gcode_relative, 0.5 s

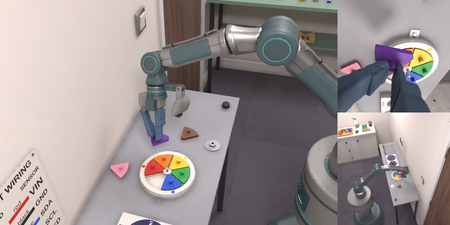R 681 28 100, -5 43 -90, -94 29 20, 10. Camera 466 822 910, 16 -74 -65, -98 -18 -4

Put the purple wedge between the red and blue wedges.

G91 G1 X-17.3 Y106.5 Z-13.4 A0.0 B-1.4 C33.7 S0.0
